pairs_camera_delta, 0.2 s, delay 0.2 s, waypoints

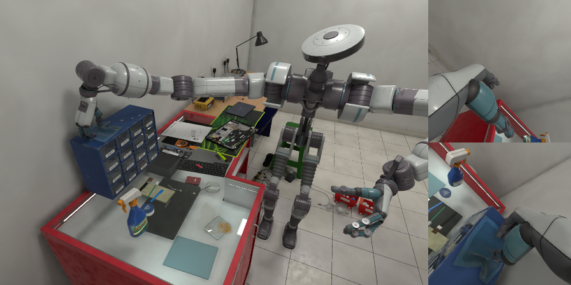R -519 -60 1078, -12 45 89, -37 81 -46, 33, tips 22 31 153, 30 83 154, 6 85 154. L 412 209 784, -99 10 12, 0 -76 65, 115, tips 22 9 153, 30 -126 155, 6 -125 155. Camera 893, 2 -83 -56

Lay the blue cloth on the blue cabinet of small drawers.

R: position x=-12 y=+11 z=-17 rotation rx=+0.8 ry=-0.4 rz=+0.3 grip=+4 thumb thumb_x=+0 thumb_y=+0 thumb_z=+0 index index_x=+0 index_y=+6 index_z=+1 middle middle_x=+0 middle_y=+0 middle_z=+0 | L: position x=+0 y=-1 z=+0 rotation rx=+0.0 ry=+0.1 rz=+0.1 grip=-1 thumb thumb_x=+0 thumb_y=+0 thumb_z=+0 index index_x=+0 index_y=+0 index_z=+0 middle middle_x=+0 middle_y=+0 middle_z=+0
